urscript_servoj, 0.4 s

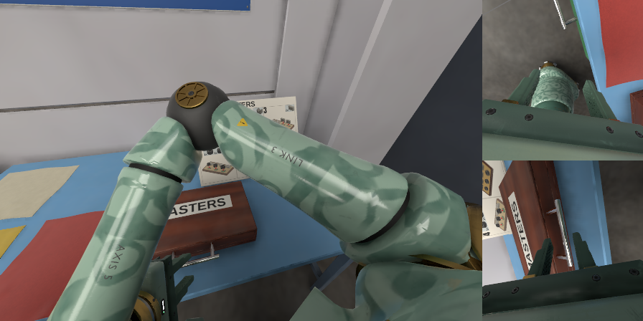R joints 121 -13 -111 117 -135 132 19, 357 -37 877, 43 -55 -72, -70 30 -65, 33. L joints 79 68 -56 131 -137 130 -135, 405 290 908, 1 -1 -100, 51 -86 1, 70. Torso joints 214. Base. Head -38 38. Camera 190 -52 1259, 62 -49 -62, -62 -79 0
servoj([2.1079, -0.2337, -1.9433, 2.0489, -2.3646, 2.3050, 0.3349]) # right
rq_move(179) # right
servoj([1.3806, 1.1828, -0.9780, 2.2923, -2.3931, 2.2649, -2.3617]) # left
rq_move(94) # left
set_torso([0.214])
set_base([0.000, 0.000, 0.0000])
set_head([-0.6631, 0.6637])

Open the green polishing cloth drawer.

servoj([2.1725, 0.0279, -1.7893, 2.1721, -2.2566, 2.1994, 0.1195]) # right
rq_move(159) # right
set_base([0.000, 0.000, -0.0004])
